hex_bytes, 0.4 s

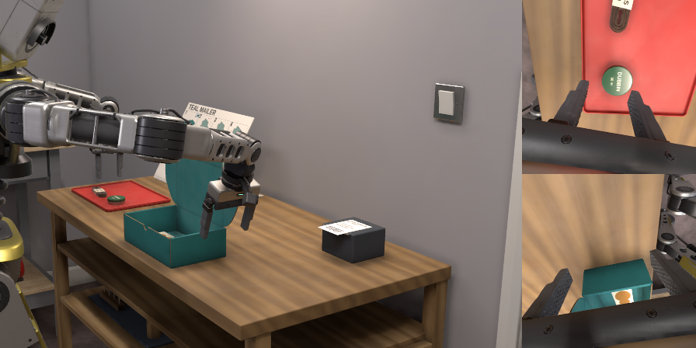R -76 500 1582, -20 94 27, -81 0 -59, 100. L -464 522 2201, -4 99 9, 91 0 42, 51. Base. Camera 1423, 0 23 97, 100 -1 0

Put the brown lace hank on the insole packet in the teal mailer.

800800800800800800165C1B7E68B580D7F583F887800800800
